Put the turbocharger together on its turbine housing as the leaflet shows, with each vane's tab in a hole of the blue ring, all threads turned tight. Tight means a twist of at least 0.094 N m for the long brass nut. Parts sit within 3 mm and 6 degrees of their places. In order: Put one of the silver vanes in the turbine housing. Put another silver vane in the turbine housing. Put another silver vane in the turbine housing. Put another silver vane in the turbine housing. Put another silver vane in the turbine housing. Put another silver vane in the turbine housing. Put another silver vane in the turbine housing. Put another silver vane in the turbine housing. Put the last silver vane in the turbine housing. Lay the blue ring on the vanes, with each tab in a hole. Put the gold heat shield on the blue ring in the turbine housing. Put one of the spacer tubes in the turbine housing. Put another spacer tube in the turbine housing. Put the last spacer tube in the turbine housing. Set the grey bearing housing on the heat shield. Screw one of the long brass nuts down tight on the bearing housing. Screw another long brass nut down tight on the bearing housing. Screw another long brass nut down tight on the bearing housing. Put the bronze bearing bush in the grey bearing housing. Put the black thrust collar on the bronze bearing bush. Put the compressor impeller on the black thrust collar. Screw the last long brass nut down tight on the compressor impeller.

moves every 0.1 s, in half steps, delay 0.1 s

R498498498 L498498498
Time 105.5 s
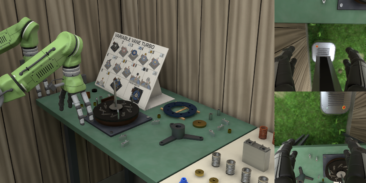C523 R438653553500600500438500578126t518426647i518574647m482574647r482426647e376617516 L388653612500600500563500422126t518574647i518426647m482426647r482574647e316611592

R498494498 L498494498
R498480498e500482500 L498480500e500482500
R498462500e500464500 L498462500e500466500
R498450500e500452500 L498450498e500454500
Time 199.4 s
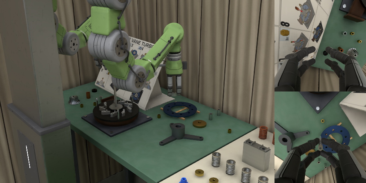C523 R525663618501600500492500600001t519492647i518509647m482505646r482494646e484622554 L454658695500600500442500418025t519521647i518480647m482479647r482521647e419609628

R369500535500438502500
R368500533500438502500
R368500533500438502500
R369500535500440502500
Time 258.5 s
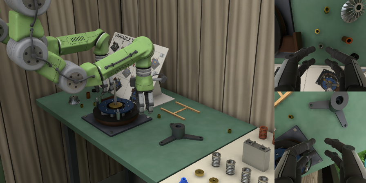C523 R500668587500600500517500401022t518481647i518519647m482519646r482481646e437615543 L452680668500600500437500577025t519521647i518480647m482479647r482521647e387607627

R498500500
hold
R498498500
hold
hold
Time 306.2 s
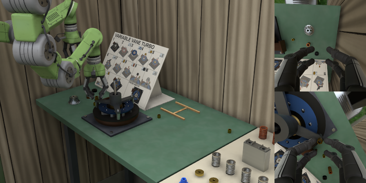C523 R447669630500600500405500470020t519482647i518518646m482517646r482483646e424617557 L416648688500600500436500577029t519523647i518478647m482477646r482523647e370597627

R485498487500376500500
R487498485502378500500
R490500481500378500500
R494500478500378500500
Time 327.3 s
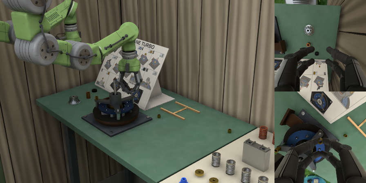C523 R486664626500600500599500484006t518489645i518512646m482505643r482495643e441602564 L416648687500600500436500577029t519523647i518478647m482477646r482523647e370597627

R501518508
R500512504
R500508500
R500506498
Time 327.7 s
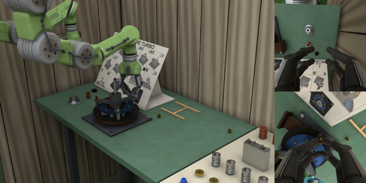C523 R486668628500600500599500484006t518489645i518512646m482505643r482495643e441602565 L416648688500600500436500577029t519523647i518478647m482477646r482523647e370597627

R498506496
hold
R500502498
R500502498
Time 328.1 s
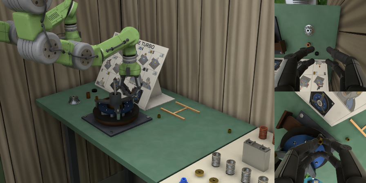C523 R486669628500600500599500484006t518489645i518511646m482505643r482495643e441603565 L416648687500600500436500577029t519523647i518478647m482477646r482523647e370597627

hold
hold
R494500501500546500500
R486500503500594500500
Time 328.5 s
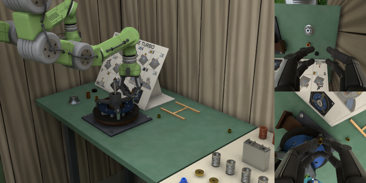C523 R486669628500600500596500473006t518489645i518511646m482505643r482495643e441603565 L416648687500600500436500577029t519523647i518478647m482477646r482523647e370597627

R485500507500618500500
R487500509500620500500
R491500513500620502500
R493500515502620502500
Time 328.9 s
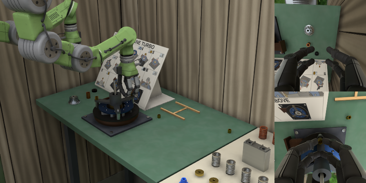C523 R483669631500600500544500410006t518489645i518511646m482505643r482495643e440605566 L416648688500600500436500577029t519523647i518478647m482477646r482523647e370597627

R497500514502620500500
R499500514500620500500
R505500514500620502500
R507500513500620502500
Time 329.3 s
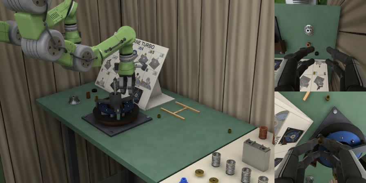C523 R483669634500600500460500408006t518489645i518511646m482505643r482495643e441606569 L416648688500600500436500577029t519523647i518478647m482477646r482523647e370597627

R511500511500618500500
R513500509500618500500
R516500505502620500500
R516500501502620500500
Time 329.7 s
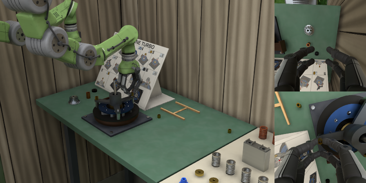C523 R485669636500600500405500469006t518489645i518512646m482505643r482495643e443605571 L416648688500600500436500577029t519523647i518478647m482477646r482523647e370597627

R518500496500620500500t500522488i500465477
R518500494500618500500
R515500491500618500500
R515500487502620500500
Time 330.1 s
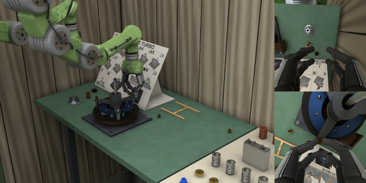C523 R489669636500600500414500551006t518489645i518511645m482505643r482495643e445606572 L416648688500600500436500577029t519523647i518478647m482477646r482523647e370597627

R513500483502620500500
R508500481500618500500
R504500482500618500500
R502500480500618500500
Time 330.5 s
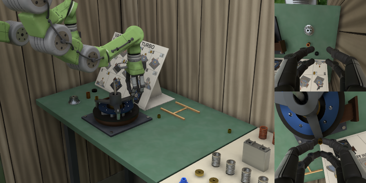C523 R491669633500600500483500598006t518489645i518511645m482505643r482495643e446608570 L416648688500600500436500577029t519523647i518478647m482477646r482523647e370597627

R498500480502620500500
R494500480500620500500
R490500483500620500500
R489500485500610500500i499464477r500527483
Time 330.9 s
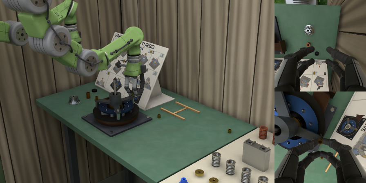C523 R490669630500600500563500578006t518489645i518511645m482505643r482495643e444610567 L416648687500600500436500577029t519523647i518478647m482477646r482523647e370597627

R491500489500572500500t501523487i499465477
hold
Ri499465477
hold
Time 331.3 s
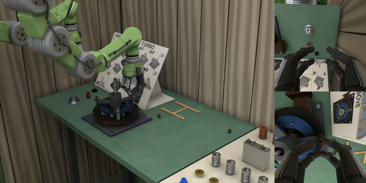C523 R489669629500600500584500554006t519489645i518511645m482505643r482495643e443612566 L416648688500600500436500577029t519523647i518478647m482477646r482523647e370597627

Rt500518491i499472484m500478487r500521488
R500500498500498500500t500506498i500490496m500492497r500508497
R500500500500488500500t500499500i500501500m500501500r500499500
R504500504500446500500t500499500
R509500509500404500500t500498500i500501500m500501500r500499500
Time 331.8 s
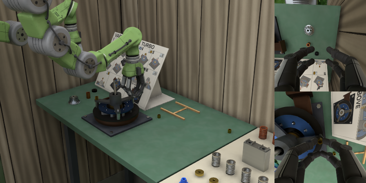C523 R489669629500600500580500560010t519487646i518513646m482506644r482493644e444611567 L416648687500600500436500577029t519523647i518478647m482477646r482523647e370597627

R509498513500382500500t500498500i500501500m500502500r500498500
R505496516500378500500t500497500i500501500
R501496516502378500500t500498499i500501499
R499496516502378500500t500499500m500502500r500498500
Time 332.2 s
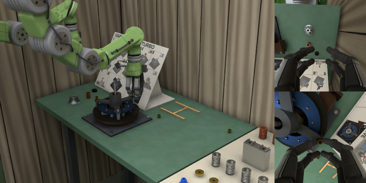C523 R491669632500600500510500600015t519484646i518515646m482508644r482491644e446608570 L416648688500600500436500577029t519523647i518478647m482477646r482523647e370597626

R493498515500378500500i500502500m500506501r500495501
R489498515500378498500t500499501i500502501m500507502r500493502
R487498511500378498500m500507502r500494502
R485498507500378500500r500495502
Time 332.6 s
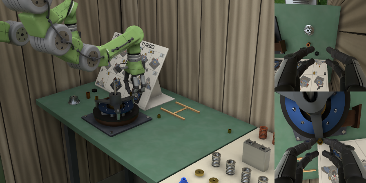C523 R490669636500600500430500571018t519483646i518517646m482514645r482486645e445606572 L416648688500600500436500577029t519523647i518478647m482477646r482523647e370597626

R482498504500378500500m500503501
R480498502500378500500
R480498498500376500500
R481496494500376500500i500501500
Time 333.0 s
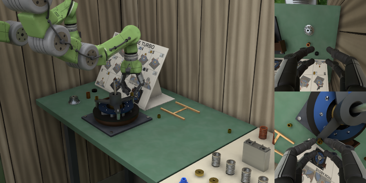C523 R486669637500600500400500492019t519483646i518517646m482517646r482483646e444606572 L416648688500600500436500577029t519523647i518478647m482477646r482523647e370597627

R483498487500378500500
R487498485500378500500
R488500483500378500500
R492500481500378500500
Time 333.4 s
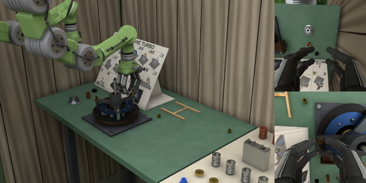C523 R483669635500600500443500418020t519483647i518518646m482518646r482483646e441606569 L416648688500600500436500577029t519523647i518478647m482477646r482523647e370597627

R494498478500378500500
R500498478500378500500
R504498480500378500500
R506498481500378500500
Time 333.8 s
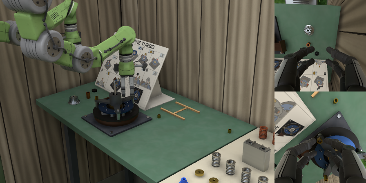C523 R483669631500600500526500403020t519483647i518518646m482518646r482483646e440606566 L416648688500600500436500577029t519523647i518478647m482477646r482523647e370597627

R511498483500376500500
R511500485500384500500
R507498491500426500500
hold
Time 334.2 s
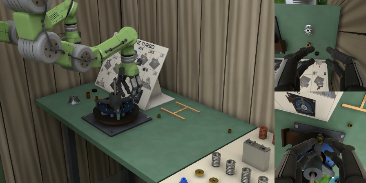C523 R485669628500600500589500454020t519483647i518518646m482518646r482483646e441604564 L416648688500600500436500577029t519523647i518478647m482477646r482523647e370597627

hold
R500500498500500500500
hold
Rt500503500i500498500m500498500r500502500
Rt500505500i500495500m500496500r500504500
